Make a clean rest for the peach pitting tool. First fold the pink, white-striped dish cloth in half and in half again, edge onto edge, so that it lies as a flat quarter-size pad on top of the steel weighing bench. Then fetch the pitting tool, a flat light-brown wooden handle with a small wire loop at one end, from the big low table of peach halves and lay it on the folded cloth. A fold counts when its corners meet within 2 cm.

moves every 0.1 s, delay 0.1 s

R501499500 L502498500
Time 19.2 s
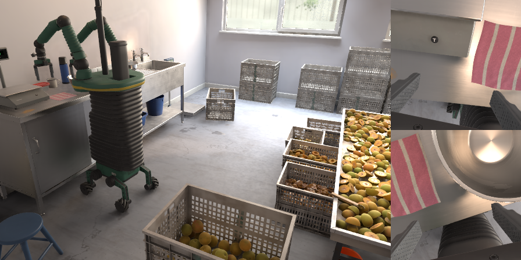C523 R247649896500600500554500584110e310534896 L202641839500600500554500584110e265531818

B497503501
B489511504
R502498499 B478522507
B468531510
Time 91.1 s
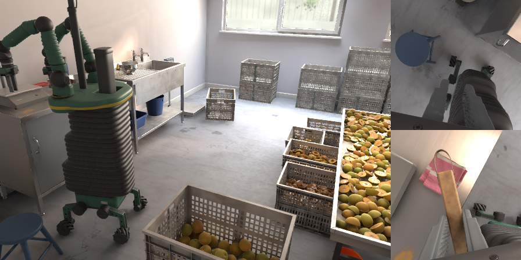C523 R227651821495598519597500524022e288532796 L217629704500600500515500599024e288528696

hold
hold
hold
R494514513
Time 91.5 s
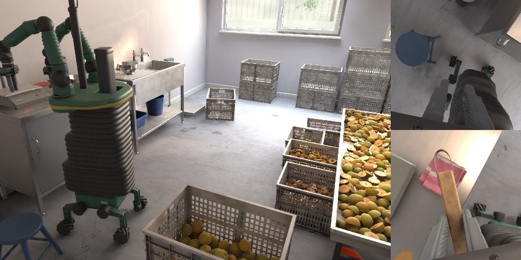C523 R227651821495598519597500524022e288532796 L218629704500600500515500599024e288528696

R487530526500501500500
R483538532
R482538532
R484537530
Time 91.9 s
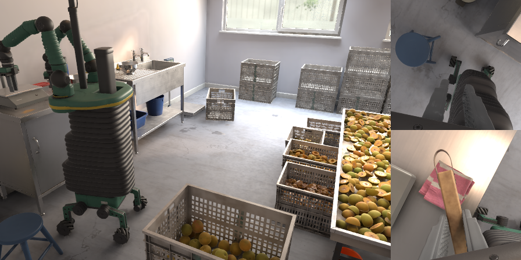C523 R220666833496598519597499523022e273541802 L217629704500600500515500599024e288528696

R487537526500501501500
R493536517
R497533508
R499524502
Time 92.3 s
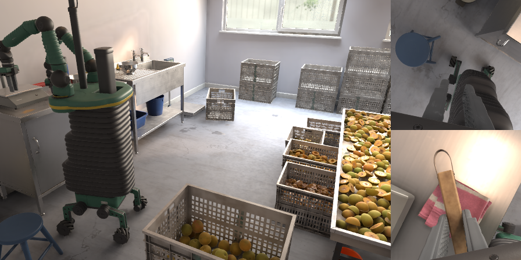C523 R216682841496598519598500522022e261551808 L217629704500600500515500599024e288528696

R501515500
R502506499
hold
hold
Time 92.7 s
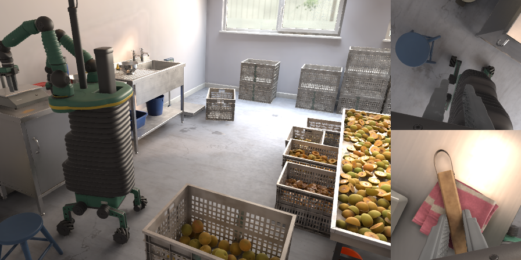C523 R216686841496598519598500522022e259554808 L217629704500600500515500599024e288528696

hold
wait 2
R500498499
R500498498
hold
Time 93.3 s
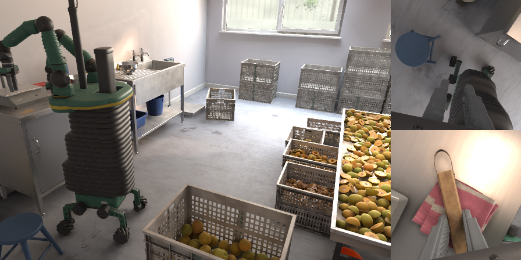C523 R216686840496598519598500522022e258554808 L218629704500600500515500599024e288528696

hold
hold
R501499501501500500514
R501498501
R501493500
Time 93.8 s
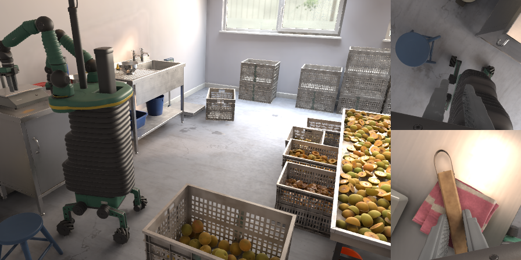C523 R216686841496598520598500522036e258554808 L218629704500600500515500599024e288528696

R502485499
R502470496
R503456490
R505452480
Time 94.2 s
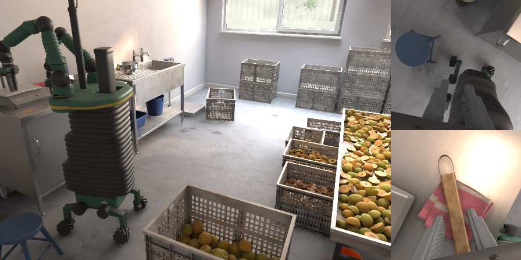C523 R216675839495598520598500522036e265547805 L217629704501600500515500599024e288528696

R507455471
R508460464
R509463459
R509465457
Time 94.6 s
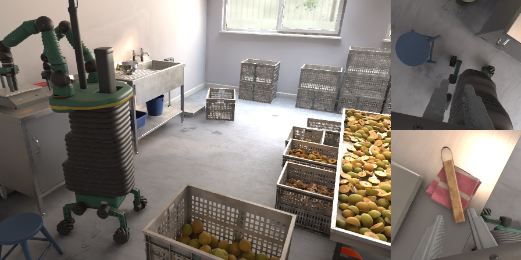C523 R219657825495598520597500522036e278537797 L218629704501600500515500599024e288528696

R509467460
R506479475
R503492490
hold
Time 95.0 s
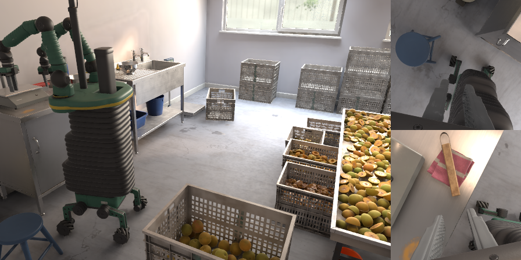C523 R221648813495598520597500522036e286533793 L218628704500600500515500599024e288528696

hold
hold
hold
hold
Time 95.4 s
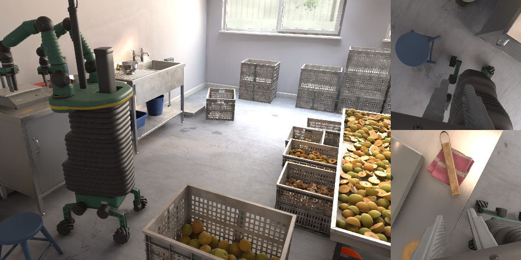C523 R221649813496598520598500522036e285533793 L218629704500600500515500599024e288528696

R502499501
hold
hold
hold
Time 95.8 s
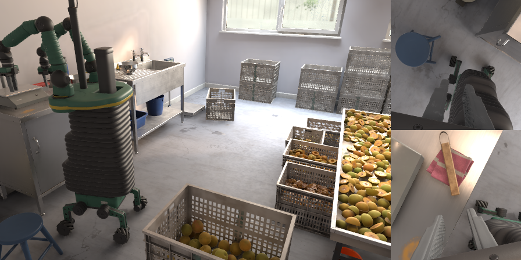C523 R221649814496598520598500522036e285533793 L218629704500600500515500599024e288528696

hold
hold
hold
hold
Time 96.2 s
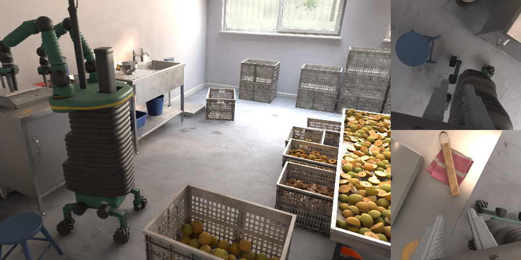C523 R221649814496598520598500522036e285533793 L218629704500600500515500599024e288528696

hold
hold
hold
hold
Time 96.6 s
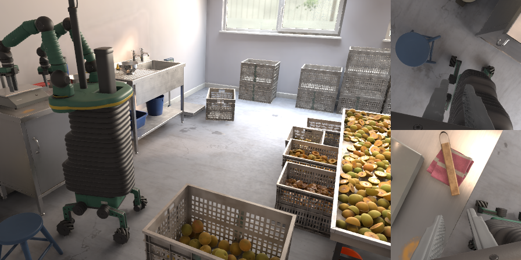C523 R221649814496598520598500522036e285533793 L218629704500600500515500599024e288528696

done
